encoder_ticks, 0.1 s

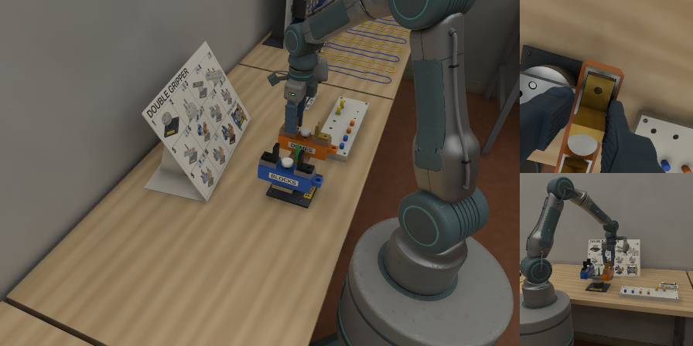R joints 23 19 110 0 51 145, 480 -187 1018, 0 0 -100, 22 -98 0, 31. Torso joints 174. Base. Camera 10 661 1695, 42 -61 -67, -81 -59 3
2305,2262,3299,2047,2631,3695,31,174,0,0,2048

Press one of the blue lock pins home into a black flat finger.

2305,2254,3291,2047,2648,3695,31,174,0,0,2048
